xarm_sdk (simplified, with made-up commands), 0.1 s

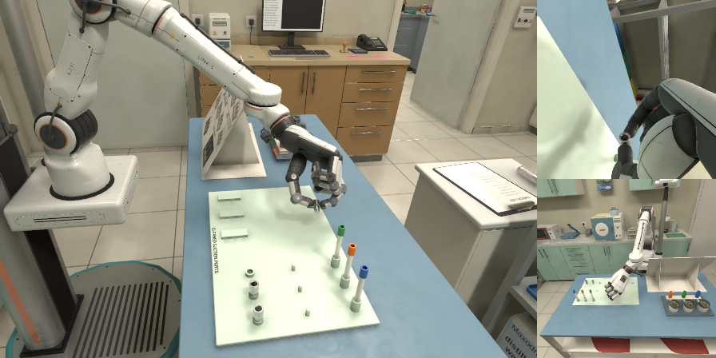R 671 -314 68, -10 -69 -71, 99 -13 -2, 3, tips 24 48 154, 25 83 157, 9 63 97, -14 58 86, -30 57 78. Base. Camera 440 -939 541, 15 84 -52, 99 -16 4
arm.set_servo_cartesian([671.0, -314.3, 67.8, -178.7, 44.5, 83.7])
arm.set_gripper_position(20)
arm.move_thumb(24.0, 48.0, 154.1)
arm.move_index(25.5, 82.6, 156.7)
arm.move_middle(9.4, 62.5, 96.9)
arm.move_ring(-14.3, 57.8, 86.0)
arm.move_little(-30.4, 56.5, 78.0)
base.move(0.0, 0.0, 0.0)

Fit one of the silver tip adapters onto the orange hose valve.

arm.set_servo_cartesian([687.0, -283.9, 70.9, -178.7, 37.4, 86.7])
arm.set_gripper_position(0)
arm.move_thumb(25.0, 51.0, 153.1)
arm.move_index(26.5, 79.6, 155.7)
arm.move_middle(9.4, 62.5, 95.9)
arm.move_ring(-14.6, 58.1, 85.4)
arm.move_little(-30.4, 57.5, 77.0)
base.move(0.0, -0.1, 0.0)
